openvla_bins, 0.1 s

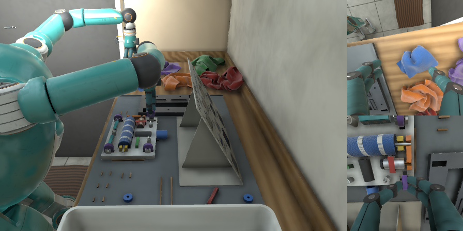R -92 -26 1131, 2 89 46, -1 -46 89, 7, tips 0 -13 145, 12 12 146, -12 11 147. L -209 -263 1440, 1 87 49, 21 -48 85, 99, tips 0 59 146, 12 -58 146, -12 -58 147. Base. Camera 606, 0 -87 -49

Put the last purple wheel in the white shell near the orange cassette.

127 130 129 128 128 128 0 128 128 128 128 128 128 128 128 128 128 128 128 128 128 128 202 128 128 128 128 128 128 128 128 128 128 128 128
